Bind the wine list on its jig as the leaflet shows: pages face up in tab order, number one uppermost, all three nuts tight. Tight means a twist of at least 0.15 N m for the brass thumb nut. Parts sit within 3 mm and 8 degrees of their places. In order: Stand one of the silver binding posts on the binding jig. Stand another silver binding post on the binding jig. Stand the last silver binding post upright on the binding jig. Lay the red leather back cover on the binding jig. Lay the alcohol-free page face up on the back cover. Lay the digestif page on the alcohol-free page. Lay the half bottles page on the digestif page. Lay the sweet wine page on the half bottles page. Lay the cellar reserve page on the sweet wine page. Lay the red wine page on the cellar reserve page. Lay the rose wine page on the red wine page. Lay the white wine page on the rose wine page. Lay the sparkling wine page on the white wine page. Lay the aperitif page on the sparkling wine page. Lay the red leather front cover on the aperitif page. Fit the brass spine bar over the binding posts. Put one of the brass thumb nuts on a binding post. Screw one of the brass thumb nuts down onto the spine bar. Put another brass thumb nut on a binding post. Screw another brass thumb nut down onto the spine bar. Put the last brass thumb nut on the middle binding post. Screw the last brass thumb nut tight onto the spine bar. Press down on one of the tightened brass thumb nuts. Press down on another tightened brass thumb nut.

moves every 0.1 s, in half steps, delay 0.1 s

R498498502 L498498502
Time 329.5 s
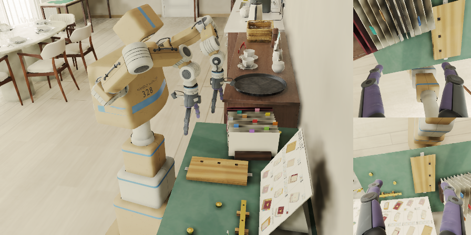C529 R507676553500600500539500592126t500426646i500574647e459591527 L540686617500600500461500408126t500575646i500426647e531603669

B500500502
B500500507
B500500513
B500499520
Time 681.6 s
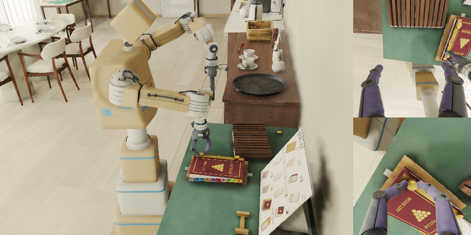C529 R517734581499600500592501539017t500483645i500517646e510643534 L535677634500600500496500400126t500575646i500426647e510598680

hold
R500494498t500512495i500481492
Rt500499500i500499500
Rt500498500i500502500
Rt500497500i500503500
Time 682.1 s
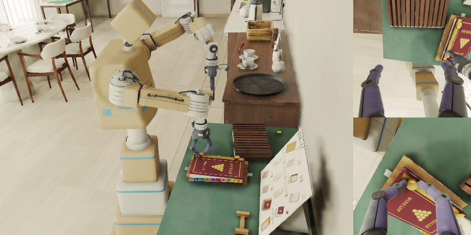C529 R517734581500600500593500538021t500481645i500518646e510643534 L535677634500600500496500400126t500575646i500426647e510598680

hold
hold
R498496500500474500500e502490504
R498498500500430500500i500501500
R498498500500398500500t500499500i500502500
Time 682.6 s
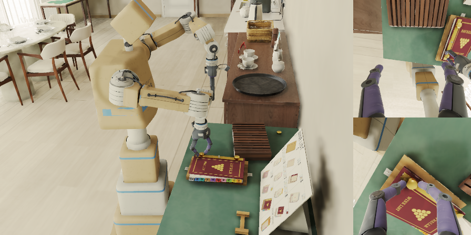C529 R517734581499600500590500544025t500479645i500521646e510642534 L535677634500600500496500400126t500575646i500426647e510598680

R496496500500388500500e505474512
R496496500500386500500t500498501
R498498500500388500500
R498498500500388500500
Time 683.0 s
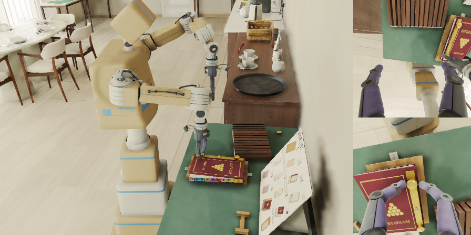C529 R517734581500600500532500595028t500478645i500522646e511637536 L535677634500600500496500400126t500575646i500426647e510598680

R498496500500386500500e503474514
R498496500502386500500
R498498498500390500500
R498498498500388500500e501474518
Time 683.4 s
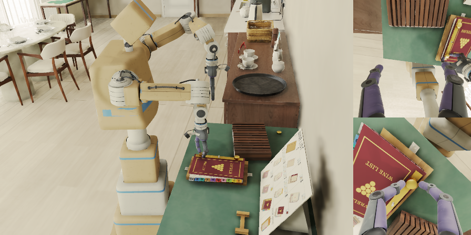C529 R517734581500600500452500588029t500477646i500523646e511632538 L535677634500600500496500400126t500575646i500426647e510598680

R498496500500386500500
R498496500500386500500
R498498500500388500500
R498498500500386500500e501492508
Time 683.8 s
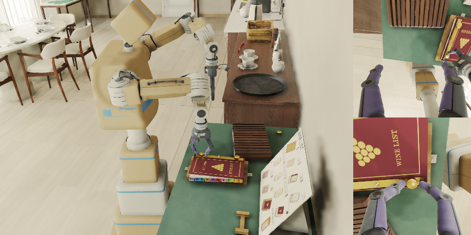C529 R517734581500600500403500524029t500477646i500523646e511627541 L535677634500600500496500400126t500575646i500426647e510598680

R498496500500388500500e502504498
R498496500500388500500e502506496
R496498498500388500500
R496498498500386500500e502500500
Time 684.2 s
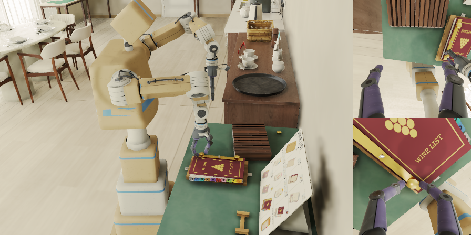C529 R517734581500600500417500445029t500477646i500523646e511626542 L535677634500600500496500400126t500575646i500426647e510598680

R498496500502388500500e500504496 Le502500496
R500498500502388500500e500506496
R498498498500388500500e502504498
R498498500500388500500e500502502
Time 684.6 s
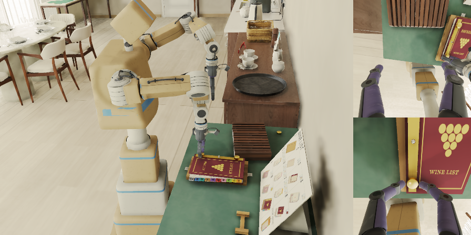C529 R517734581500600500485500401029t500477646i500523646e511626542 L535677634500600500496500400126t500575646i500426647e510598680

R496498500500388500500e502504500
R498496500500386500500
R498496498500388500500
R498498500500412500500
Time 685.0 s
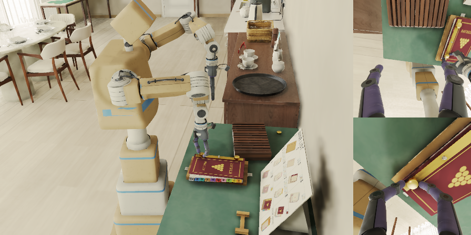C529 R517734581500600500563500422029t500477646i500523646e511625542 L535676634500600500496500400126t500575646i500426647e510598680

R498498500500458500500
hold
hold
Rt500505500i500496501
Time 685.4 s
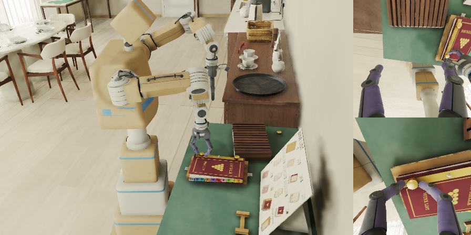C529 R517734581500600499589500454029t500477646i500523646e511623545 L535677634500600500496500400126t500575646i500426647e510598680

hold
R498498500t500505500i500496500
Rt500505500i500494500
Rt500501499i500498499
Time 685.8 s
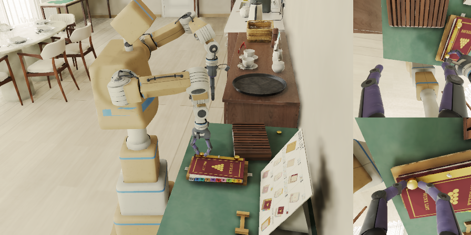C529 R517734581500600499588500453021t500482647i500519647e511623544 L535677634500600500496500400126t500575646i500426647e510598680

Rt500510496i500485494
Rt500519491i500471486
Rt500526487i500464479
Ri500465480
Ri500465481
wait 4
R498496500500506500500
R498496500500542500500
R498496500500582500500
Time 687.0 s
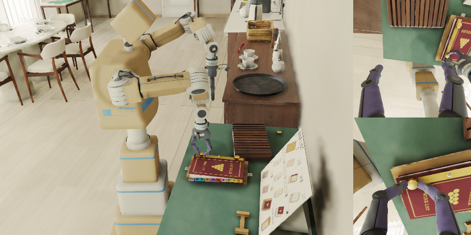C529 R517734581500600499588500452017t500483645i500517646e511623544 L535677634500600500496500400126t500575646i500426647e510598680

R498496500500600500500
R498496500500606498500
R496496500500606498500
R496496500500604500500
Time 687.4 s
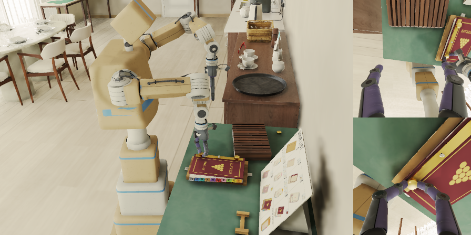C529 R517734581500600500538500408017t500483645i500517646e511628541 L535677634500600500496500400126t500575646i500426647e510598680

R498496500500606500500
R496496500500606500500
R496496500500606500500
R496496500500606500500
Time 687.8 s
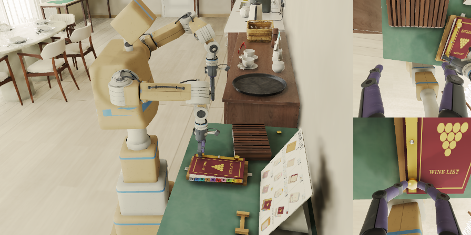C529 R517734581500600500463500407017t500483645i500517646e511633537 L535677634500600500496500400126t500575646i500426647e510598680

R496496502500606500500
R496496502500606500500
R496496502498604500500
R496496502498604500500
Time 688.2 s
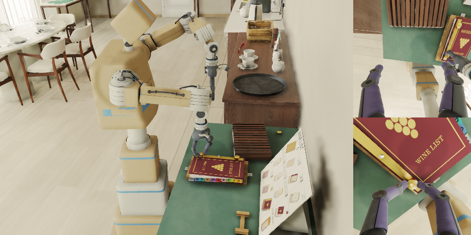C529 R517734581500600500408500461017t500483645i500517646e510639535 L535677634500600500496500400126t500575646i500426647e510598680

R496496502500604500500e500502502
R496496502500604500500
R496496502500604500500e500498500
R498496502500600500500e500498500
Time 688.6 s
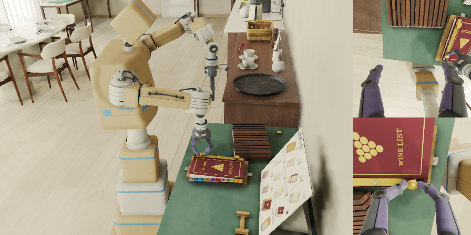C529 R517734580500600500406500534017t500483645i500517646e510641534 L535677634500600500496500400126t500575646i500426647e510598680

R498496502500562500500
R498496502500526500500
hold
hold
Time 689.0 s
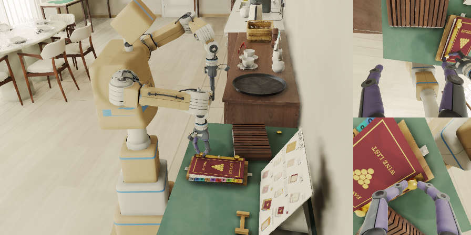C529 R517734580500600500433500574017t500483645i500517646e510641534 L535676634500600500496500400126t500575646i500426647e510598680

R498496502500546500500e500500502
R498496502500584500500e502492506
R498496502500566498500
hold
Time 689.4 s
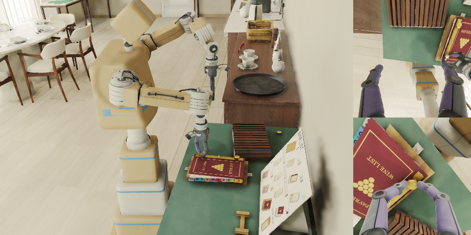C529 R517734580499600500458500591017t500483645i500517646e510640534 L535677634500600500496500400126t500575646i500426647e510598680

hold
R498496502
R498496502500508500500
R498496502500548500500
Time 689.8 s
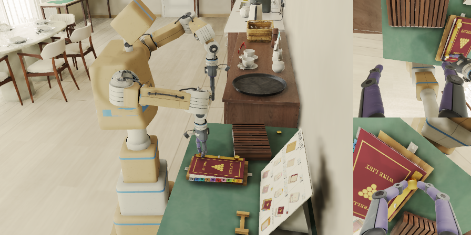C529 R517734580500600500468500595017t500483645i500517646e510640534 L535676634500600500496500400126t500575646i500426647e510598680

R498496502500580500500e500500502
R498496502500564500500
R502496502500526498500
hold
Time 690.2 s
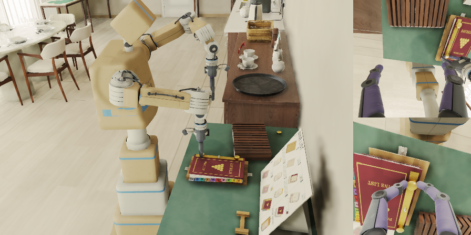C529 R516734581500600500506500600017t500483645i500517646e510641534 L535676634500600500496500400126t500575646i500426647e510598680

hold
R504496500500540500500
R502496500500572500500e500496500
R500496500500554500500
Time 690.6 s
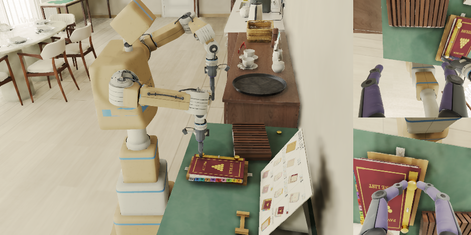C529 R517734581500600500520500598017t500483645i500517646e510641534 L535677634500600500496500400126t500575646i500426647e510598680

R498496502500522498500
hold
R496496502500502500500
hold
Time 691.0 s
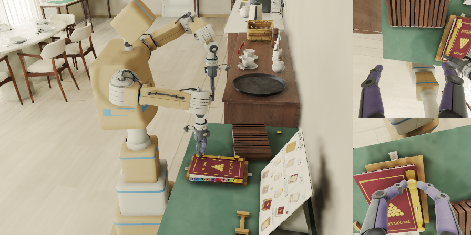C529 R517734581500600500542500591018t500483645i500517646e510640534 L535677634500600500496500400126t500575646i500426647e510598680

hold
Rt500519491i500473487 Lt500495500i500506500
Rt500507498i500490497 Lt500488500i500512500
Rt500499500i500501500 Lt500488500i500512500
Rt500497500i500503500 Lt500490500i500511500
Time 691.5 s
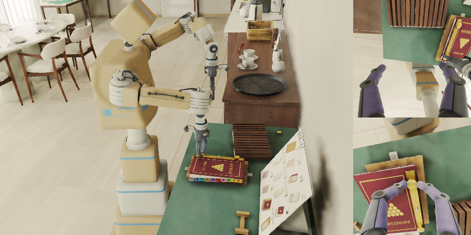C529 R517734581500600500542500591019t500482646i500517646e510640534 L535676634500600500496500400114t500566646i500435647e510598680

R498498500t500496500i500505500 Lt500493500i500511500
Rt500493500i500508500 Lt500495500i500511500
Rt500493500 Lt500495500i500511500
Rt500496500i500504500 Lt500494500i500511500
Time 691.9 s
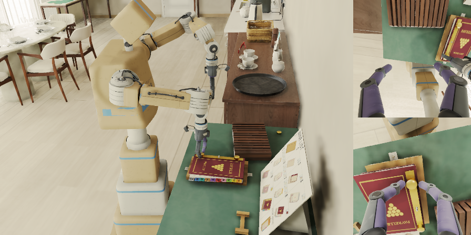C529 R517734581500600500543500590032t500475646i500523647e510640534 L535677634500600500496500400092t500557646i500448647e510598680

Lt500493500i500511500
Rt500501500 Lt500492500i500511500
Lt500492500i500512500
Lt500492500i500512500
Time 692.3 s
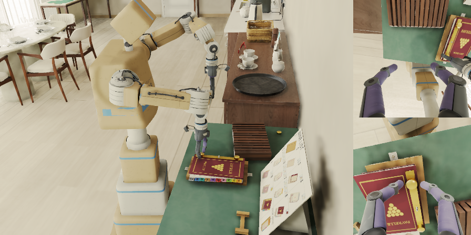C529 R517734581500600500543500590037t500473646i500526647e510640534 L535677634500600500496500400071t500548646i500461647e510598680

Lt500492500i500510500
Lt500492500i500506500
Lt500489500i500504500
Lt500488500
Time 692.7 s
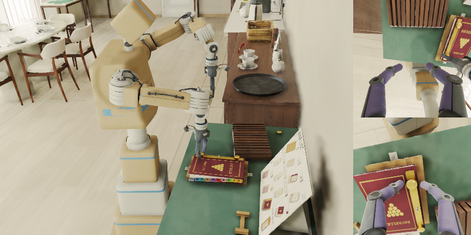C529 R517734581500600500543500590036t500473646i500526647e510640534 L535677634500600500496500400050t500538646i500471647e510598680

Lt500494498i500511497
Lt500496500i500501500
Li500498500
Li500495501
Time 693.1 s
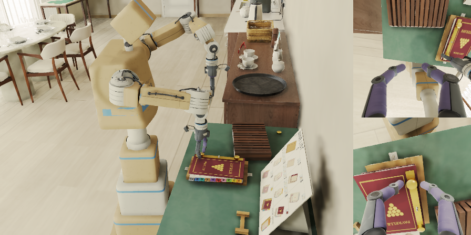C529 R517734581500600500543500590036t500473646i500526647e510640534 L535677634500600500496500400035t500529646i500477646e510598680

R498494500 Lt500499500
R498480500e504480502
R498462500e506460502
R498448500e504450500 Le496492496
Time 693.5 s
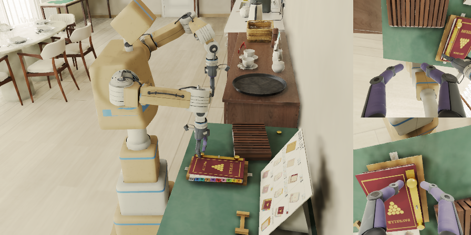C529 R517732581500600500543500590036t500473646i500526647e510639534 L535677634500600500496500400038t500528646i500473647e510598680

R498440500e504450500
R496444500e502450498 Le496490494
R496456500e500454502
R498474500e500472502
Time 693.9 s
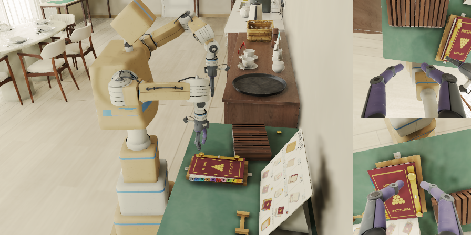C529 R517720581500600500543500590036t500473646i500526647e511628534 L535676634500600500496500400038t500527646i500473647e509596680

R498490500e500490502
hold
hold
hold
hold
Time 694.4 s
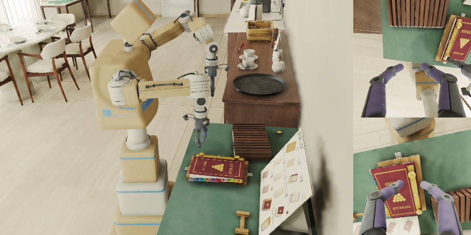C529 R517719581500600500543500590036t500473646i500526647e511624534 L535677634500600500496500400038t500527646i500473647e509595680

L496496500
L494496500
L494496500
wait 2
B500500499
B500500495
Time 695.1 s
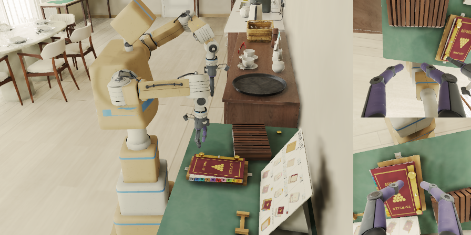C529 R517719581500600500543500590036t500473646i500526647e511624534 L535676634500600500496500400038t500527646i500473647e509595680

B501501488
B502501479
B503501469
B504502460
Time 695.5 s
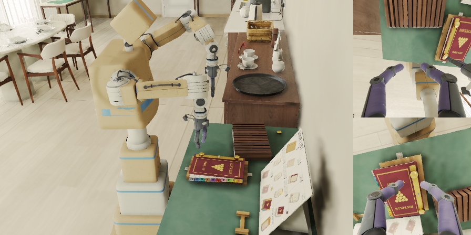C529 R516719578500600500546500589036t500473646i500526647e509624532 L536676631500600500493500400038t500527646i500473647e512595678

B505502452
B506502444
B506503438
B506503431
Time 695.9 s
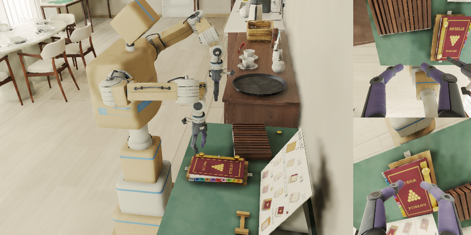C529 R513719568500600500558500582036t500473646i500526647e499624523 L540676618500600500479500402038t500527646i500473647e522595667

B507503426
B508503422
B508503421
B508504419
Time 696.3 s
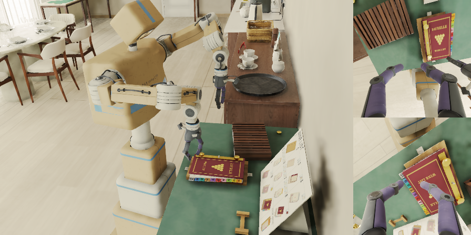C529 R506719553500600500574500567036t500473646i500526647e482624513 L542676596500600500458500409038t500527646i500473647e536595648

B508504416
B508503416
B508503419
B508504421
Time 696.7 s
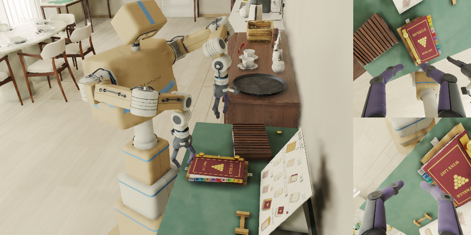C529 R494719539500600500588500547036t500473646i500526647e461624505 L539676572500600500438500422038t500527646i500473647e545595624

B507503426
B507503429
B506503436
B506503442
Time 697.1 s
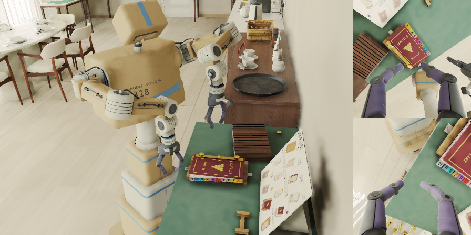C529 R480719529500600500596500527036t500473646i500526647e440624503 L531676551500600500422500438038t500527646i500473647e549595600

B505502450
B504502456
B503501467
B502501476
